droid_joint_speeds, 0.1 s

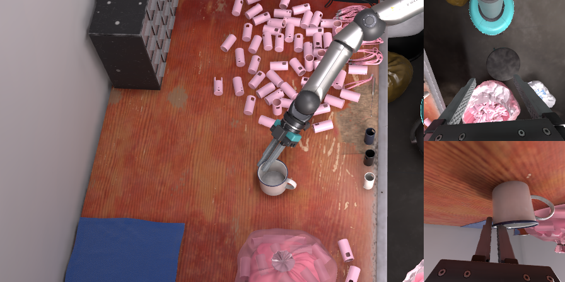R joints 60 67 -83 38 76 -17 36, 483 -708 71, 61 -51 -61, 70 70 11, 9. L joints 101 21 -84 107 102 -96 87, 339 -8 231, 0 0 -100, 0 100 0, 80. Torso joints 149. Camera 1262 -553 1720, -45 -17 -88, -13 98 -12

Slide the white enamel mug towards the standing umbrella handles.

[0.07, 0.19, -0.06, 0.39, -0.53, -0.10, 0.58, 0.92, 0.00, 0.01, 0.00, 0.01, 0.00, 0.00, 0.00, 0.00, 0.000]
